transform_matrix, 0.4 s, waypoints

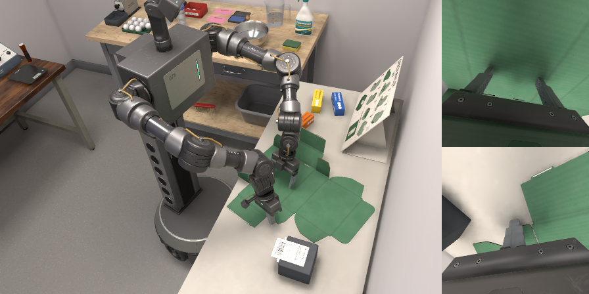R 638 -165 14, 25 -8 -97, -92 30 -26, 0. L 564 28 17, -3 -23 -97, 99 -13 0, 90. Base. Camera 1086 -847 1292, -48 50 -72, 79 61 -11
right matrix: -0.312 -0.918 0.246 0.638 -0.950 0.301 -0.084 -0.165 0.003 -0.260 -0.966 0.014; gripper: 0.000
left matrix: 0.125 0.992 -0.029 0.564 0.964 -0.128 -0.235 0.028 -0.237 0.001 -0.972 0.017; gripper: 0.090
base: 0.000 0.000 0.000

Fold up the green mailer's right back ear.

right matrix: -0.309 -0.919 0.245 0.641 -0.951 0.300 -0.075 -0.159 -0.005 -0.256 -0.967 0.025
left matrix: 0.123 0.992 -0.031 0.564 0.963 -0.126 -0.237 0.028 -0.239 0.000 -0.971 0.006
